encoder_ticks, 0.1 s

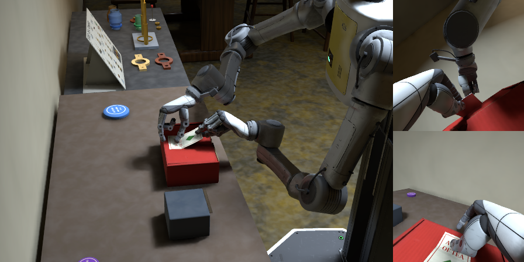R joints 46 40 -73 110 6 -50 97, 622 4 101, 13 45 -88, 97 13 21, 15, tips 15 29 134, 16 74 136, 7 47 80, -11 44 71. L joints 18 15 -71 93 -81 -82 97, 527 -7 113, 90 11 -43, -43 -5 -90, 0, tips 17 -44 134, 18 -56 135, 7 -48 68, -11 -46 60. Torso joints 749. Base. Camera 586 1376 948, -3 -86 -51, -100 3 1
2573,2501,1212,3296,2114,1478,3155,15,15,29,134,16,74,136,7,47,80,-11,44,71,2252,2218,1239,3110,1124,1116,3156,0,17,-44,134,18,-56,135,7,-48,68,-11,-46,60,749,0,0,2048

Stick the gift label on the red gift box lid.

2565,2496,1212,3285,2102,1484,3156,21,14,24,135,16,74,136,7,47,80,-11,44,71,2250,2217,1243,3121,1136,1120,3143,0,17,-43,134,18,-57,135,7,-48,68,-11,-46,60,749,0,0,2048
